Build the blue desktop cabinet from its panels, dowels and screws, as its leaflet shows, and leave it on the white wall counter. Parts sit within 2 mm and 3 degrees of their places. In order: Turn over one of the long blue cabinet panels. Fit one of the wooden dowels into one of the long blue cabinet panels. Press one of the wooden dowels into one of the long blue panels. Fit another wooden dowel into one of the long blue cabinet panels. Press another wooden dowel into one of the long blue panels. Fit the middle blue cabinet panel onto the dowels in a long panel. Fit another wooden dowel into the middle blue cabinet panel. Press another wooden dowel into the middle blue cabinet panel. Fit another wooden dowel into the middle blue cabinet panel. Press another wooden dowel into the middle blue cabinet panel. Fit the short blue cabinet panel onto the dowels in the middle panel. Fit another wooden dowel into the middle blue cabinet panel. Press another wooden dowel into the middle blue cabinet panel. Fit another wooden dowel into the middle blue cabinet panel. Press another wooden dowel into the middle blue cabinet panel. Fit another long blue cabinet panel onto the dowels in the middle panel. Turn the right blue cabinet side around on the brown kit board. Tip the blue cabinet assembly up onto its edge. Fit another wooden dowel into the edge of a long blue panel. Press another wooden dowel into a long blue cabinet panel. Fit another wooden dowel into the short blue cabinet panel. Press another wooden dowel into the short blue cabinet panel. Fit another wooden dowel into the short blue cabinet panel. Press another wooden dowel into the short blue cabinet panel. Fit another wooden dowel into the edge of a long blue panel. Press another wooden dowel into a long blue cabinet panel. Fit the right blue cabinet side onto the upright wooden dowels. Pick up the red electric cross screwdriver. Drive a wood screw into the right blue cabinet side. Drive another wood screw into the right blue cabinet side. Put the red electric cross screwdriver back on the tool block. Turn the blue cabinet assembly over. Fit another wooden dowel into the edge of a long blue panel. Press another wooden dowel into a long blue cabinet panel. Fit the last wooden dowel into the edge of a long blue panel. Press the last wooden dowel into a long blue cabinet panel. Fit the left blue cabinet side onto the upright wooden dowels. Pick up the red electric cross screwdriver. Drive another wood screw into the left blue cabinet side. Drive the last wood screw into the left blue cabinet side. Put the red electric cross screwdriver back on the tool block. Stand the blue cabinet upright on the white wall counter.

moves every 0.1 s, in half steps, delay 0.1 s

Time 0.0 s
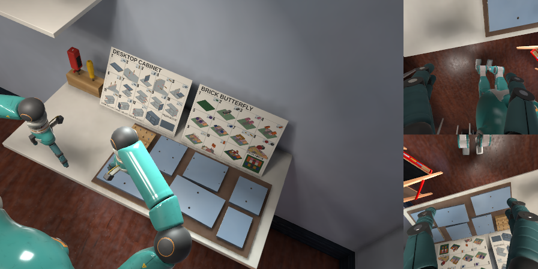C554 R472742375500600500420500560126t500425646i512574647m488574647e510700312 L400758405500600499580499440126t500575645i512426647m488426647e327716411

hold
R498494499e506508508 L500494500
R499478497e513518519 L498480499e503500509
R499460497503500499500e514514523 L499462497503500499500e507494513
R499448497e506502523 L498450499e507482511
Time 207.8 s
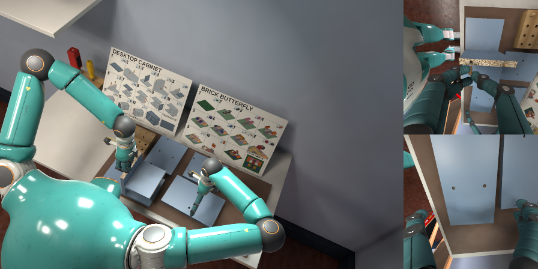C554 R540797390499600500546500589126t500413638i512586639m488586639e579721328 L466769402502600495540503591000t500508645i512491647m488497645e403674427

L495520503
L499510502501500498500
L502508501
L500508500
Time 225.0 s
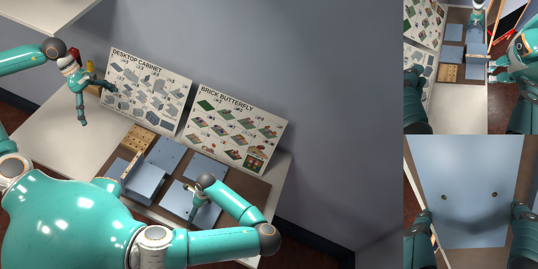C554 R538813385500600500545500589126t500422644i512575646m488575645e579730328 L443725435556579474461498408126t500589636i512412638m488412638e342701425

R484398533508504528500e501446477 L573502489468492463500
R478394550510506541500 L579504489464492460500e512534521
R473402561514506550500i500467507m500465507 L583506488462492459500e518540524
R466406561514508555500 L584504486463492457500
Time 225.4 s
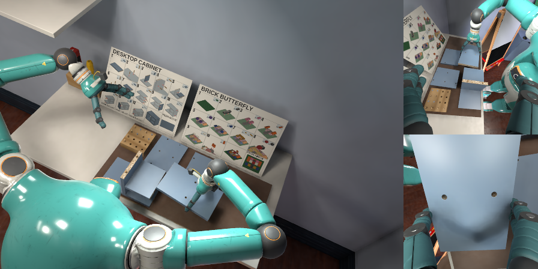C554 R533791393477597507547505588126t500422644i512575646m488575645e579721323 L459724432576552462464485408126t500589636i512412638m488412638e345707429

R459412552514508557500 L581506488464492460500
R447414544516508557500 L575504488468492463500
R438414537517510560500 L566502489471492466500
R435414534516510562500 L551502491477494472500
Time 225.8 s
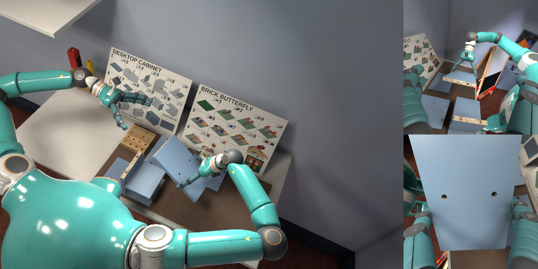C554 R522772405440578519548516586126t500422644i512575646m488575645e579720322 L477724429589518458464472411126t500589636i512412638m488412638e351720436

R433416534516510562500 L537502495483496480500
R431418533516508562500 L524502497489496488500
R434420532516508562500 L513502498494498494500
R438424531516508557500e500550515 L505500497497500495500
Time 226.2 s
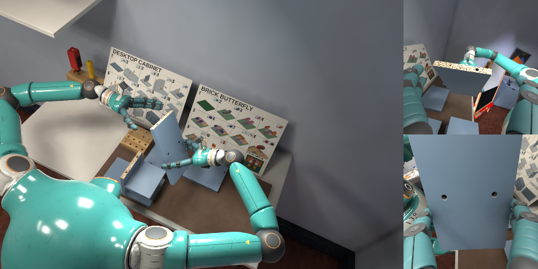C554 R507752412414541532544527586126t500422644i512575646m488575645e580726322 L484724428592502460463466414126t500589636i512412638m488412638e357732439

R444434526514508550500e496552520 L503500499499500497500
R456448522511506539500e494550519
R468460515508504528500e493542517
R479476508505502518500e496530511
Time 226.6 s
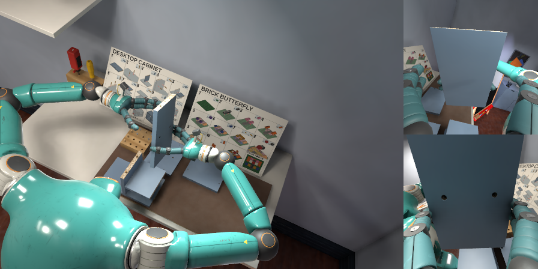C554 R496738418408507539539533586126t500422644i512575646m488575645e579736326 L485724428591500460462466414126t500589636i512412638m488412638e358734439

R486488504503502511500e498518508
R495494503
R498494499501500503500
L500500500
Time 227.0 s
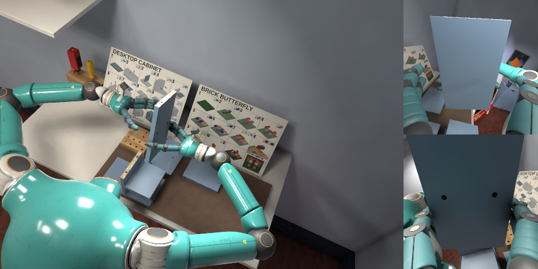C554 R494735419408500540537534586126t500422644i512575646m488575645e578740327 L485724428591500460462466414126t500589636i512412638m488412638e358734439

hold
hold
L509504497
L519508491499498497500
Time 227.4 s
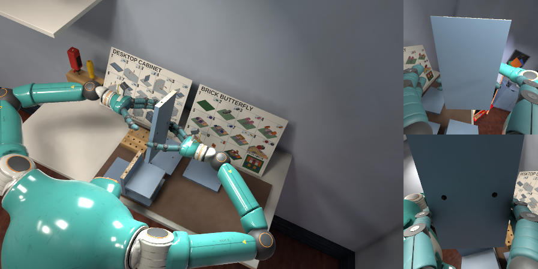C554 R494735419408500540537534586126t500422644i512575646m488575645e578741327 L485724428591500460462466414126t500589636i512412638m488412638e358734439

L529512486497498495500e521512507
L534514483497498495500e527512508
L533508487e529508509
L526506489t500499502i500504503m500505503
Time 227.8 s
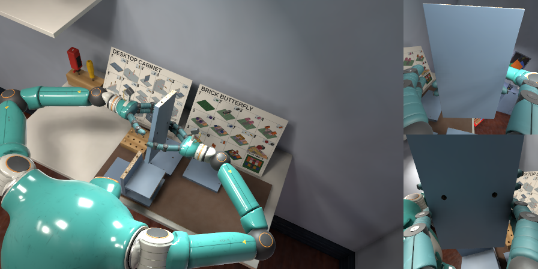C554 R494735419408500540537534586126t500422644i512575646m488575645e578741327 L492727425592497461462466414126t500589636i512412638m488412638e362736441

L519500491t500491507i500512508m500513508
L513500493500498500500t500489508
L507500498t500486507i500513506m500511506
Rt500547507i500468507m500466507 Lt500489504i500514503m500511503
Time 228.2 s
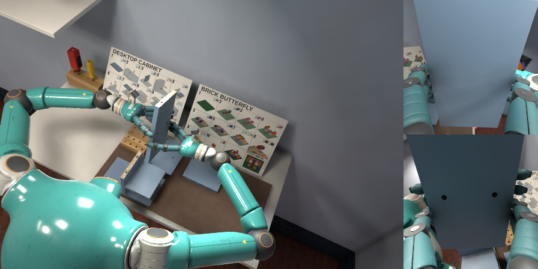C554 R494736419408500540537534586126t500422644i512575646m488575645e578741327 L495727423592497461463466414126t500582642i512422645m488422644e367737442

L500500500t500493503i500506503m500505502
Lt500477507i500517506m500516505
Lt500460509i500530508m500528507
Lt500456508i500535507m500533507
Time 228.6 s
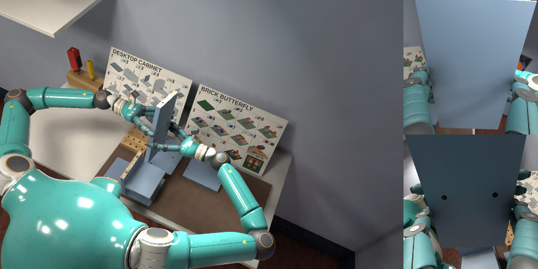C554 R494736419408500540537534586126t500423644i512576645m488575645e578741327 L495727423592497462463466414126t500578643i512424645m488424645e367737442

R498500499t500535508i500475507m500474507 Li500536507m500534507
Rt500511504i500492503m500491503
Rt500499500i500501500m500501500
Rt500498499i500501499m500501500
Rt500497499i500502498m500502499
Rt500497499i500503498m500502499
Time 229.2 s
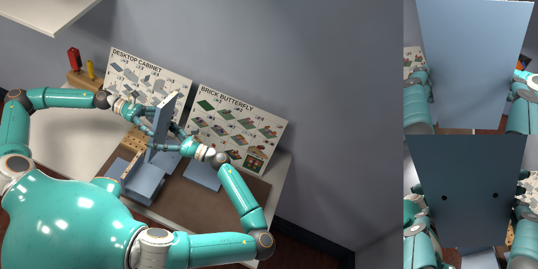C554 R494736419408499540537534586126t500420643i512579644m488579644e578741327 L495727423592497461463466414126t500578643i512424645m488425645e367737442

Rt500491493i500511492m500509493
R500500500t500493495i500511493m500509493
Ri500506496m500506496
Rt500499499i500499500m500502499
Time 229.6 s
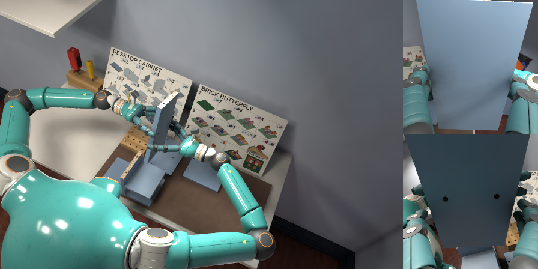C554 R494735419408500540537534586126t500413638i512588637m488586638e578741327 L495727423592497462463466414126t500578644i512424645m488425645e367737442

Ri500497502m500499501
hold
R504500499
R522500490
R539500483
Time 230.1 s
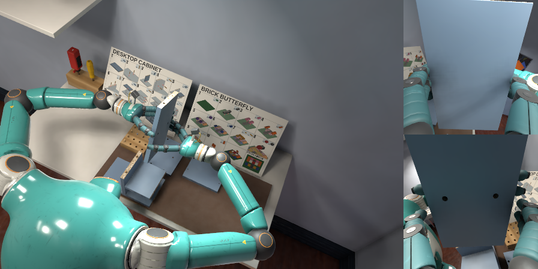C554 R495735419408500540537534586126t500412637i512586639m488587639e578741327 L495727423592497462463466414126t500578644i512424645m488425645e367737442

R529500486
R510500495
hold
hold
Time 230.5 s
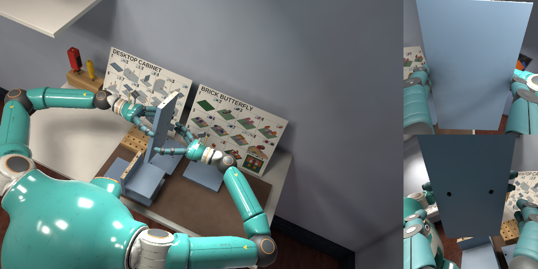C554 R500736417408500540537534586126t500412637i512586639m488586639e579740323 L495727423592497462463466413126t500578644i512424645m488425645e367737442

hold
R524500489t500503503i500497503m500496503e501506484 L494510494508504513500
R553502477498498499500t500511507i500489507m500488507e503506463 L485522489517506526500
R576512465491498501500t500512507i500488507m500488507e503492449 L476532484527508540500
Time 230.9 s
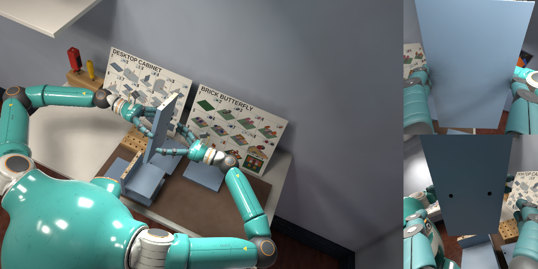C554 R503736415408500539537534586126t500414639i512585640m488585640e579741321 L494729423591505460463468413126t500578644i512424645m488425645e366734442

R580524458479496506500t500513505i500486505m500488505 L470540480533510550500
R554544467460494513500t500510502i500488502m500489502 L468542482535510555500
R523562480447492517500t500506501i500493501m500493501 L467546484535510557500
R504568487440492519500i500496500m500495500 L469546484535510555500e538394478
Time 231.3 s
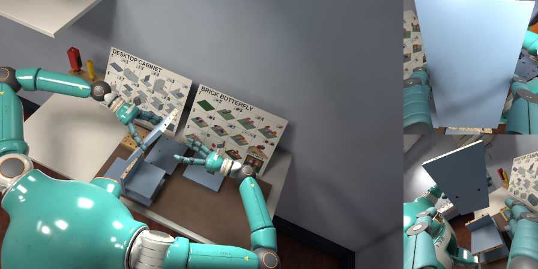C554 R517743408407502536531554578122t500429645i512568647m488569647e579739312 L488739418579546460467476409126t500578644i512424645m488425645e366709440

R500568487440490519500t500502500 L470544482537510556500
R500568487440490519500t500503500 L470544480537512556500
R500570487440490517500t500501501i500498501m500498501e498512518 L473544479537512556500
R500570485440492517500t500508503i500493502m500492502 L473546479535510555500
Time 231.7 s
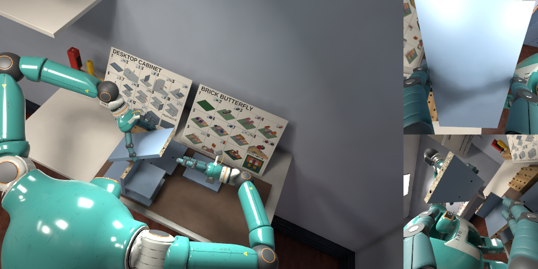C554 R517758405404503528516587547116t500432646i512566647m488566647e579742314 L480751415549583472466488407126t500578644i512424645m488425645e376689436

R500568487442492518500t500502500i500498500m500498500 L473546479535510555500t500459507m500534507e596436467
R495574488447492515500t500507501i500495501m500495501 L475546480533510550500e599446464
R492576491459492512500t500497498i500504499m500504499 L479544481529510542500
R490568497475496507500 L483548486520506531500
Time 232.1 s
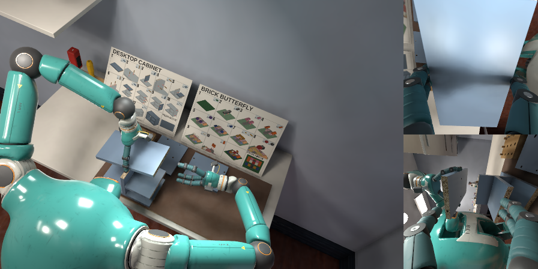C554 R516774402402501521502600508107t500437647i512561648m488561648e578746319 L473762411512599493462498408126t500578643i512425645m488425645e396675429

R491546501491498501500 L492542493512504516500
R492532500498500499500 L495534496504502508500
R494520500 L499522497
R497510501 L502510501
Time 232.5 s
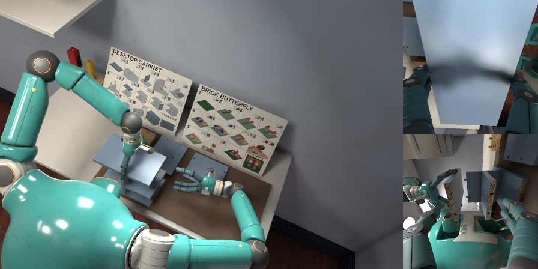C554 R515783402402500519500600500115t500433646i512565647m488565647e576753322 L471771410500600501460500409126t500578643i512425645m488425645e408675427

hold
L500500500
hold
hold
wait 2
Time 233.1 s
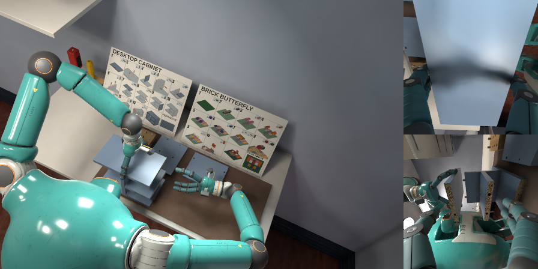C554 R515784402402500519500600500115t500433645i512565647m488565647e576754322 L471772410500600500460500409126t500578643i512425645m488425645e408676428

hold
L500496500
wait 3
L501502498
L503508499
L503516499
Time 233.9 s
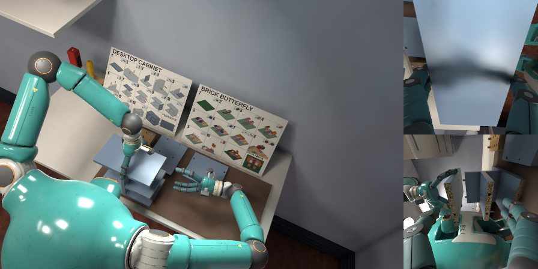C554 R515784402402500519500600500115t500433645i512565647m488565647e576754322 L471772410500600500460500408126t500578643i512425645m488425645e408676428

L503518499
L501512498
L500504500
L500502500
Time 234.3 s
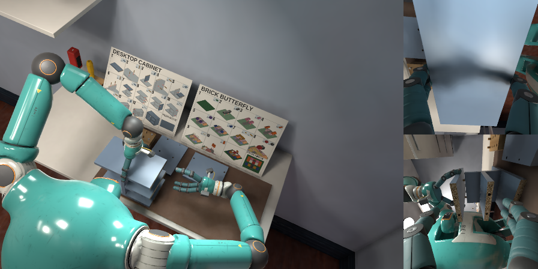C554 R515784402402500519500600500115t500433645i512565647m488565647e576754322 L471776410500600500460500409126t500578643i512425645m488425645e410678428

L500504500
L500504500
L500504500
L500504500
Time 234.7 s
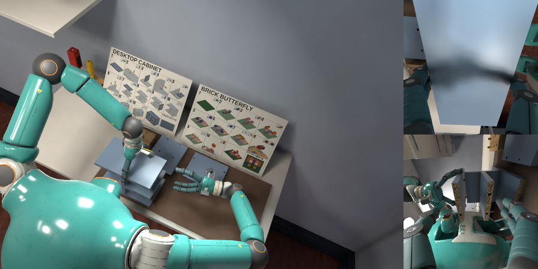C554 R515784402402500519500600500115t500433645i512565647m488565647e576754322 L471777410500600500460500409126t500578643i512425645m488425645e411678429

L500506500499500502500
hold
hold
hold
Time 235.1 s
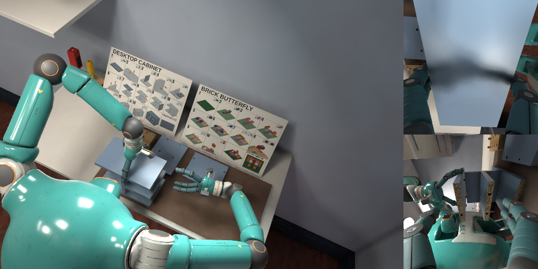C554 R514784402402500519500600500115t500433645i512565647m488565647e576754322 L471777410499600500459500409126t500578643i512425645m488425645e411679429

L500508500e506496495
L500512500e508498496
L500514500
L500518500
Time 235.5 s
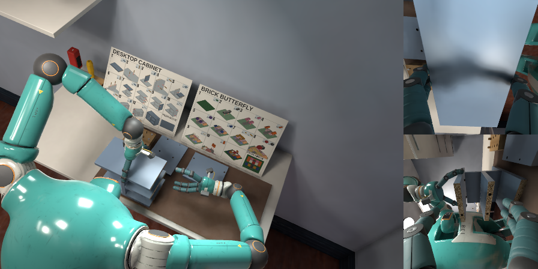C554 R514784402402500519500600501115t500433645i512565647m488565647e576754322 L471778410500600501459500409126t500578643i512425645m488425645e412678428

L500520500
L498522499
L498524499t500456508m500532507
L498528499
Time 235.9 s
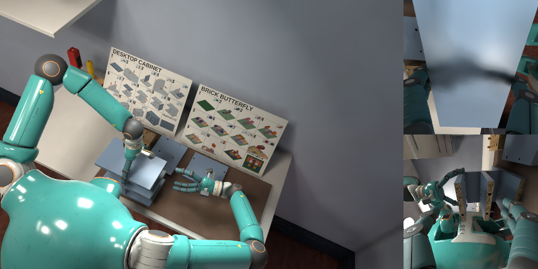C554 R514784402402500519500600500115t500433645i512565647m488565647e576754322 L472779410500600500459500409126t500579643i512426645m488426645e412679429

L498530499
L498530499
L498530499
hold
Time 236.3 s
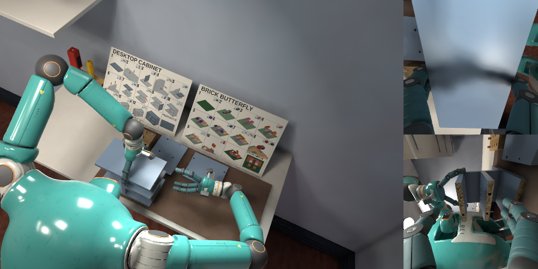C554 R514784402402500519500600500115t500433645i512565647m488565647e576754322 L472780410500600500459499409126t500579642i512426645m488426645e412679429

hold
L496532501
L496536501
L496538501
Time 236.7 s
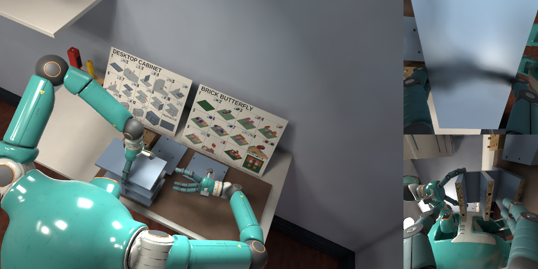C554 R514784402402500519500600500115t500433645i512565647m488565647e576754322 L472780410500600499459499409126t500579642i512426645m488426645e412680429

hold
L496534501
hold
L496534501504500501500
hold
Rt500505500i500497500m500496500 L496532501
Rt500513500i500489500m500489500 L496522501
Rm500489500 L498512499502500501500
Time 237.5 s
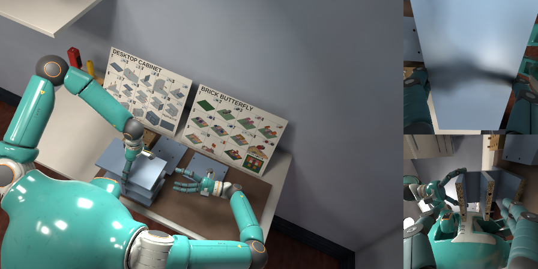C554 R514784402402500519500600500113t500434646i512565647m488564647e576754322 L472780410500600499459499409126t500579642i512426645m488426645e413680429

Rt500509500i500489500m500489500 L500506500
Ri500489500m500489500 L501500498500500500500t500467509i500525507m500524507
Rt500504500i500489500m500489500 L501500498t500489504i500508503m500508503
Rt500505500i500489500m500489500 Lt500501500i500499500m500499500
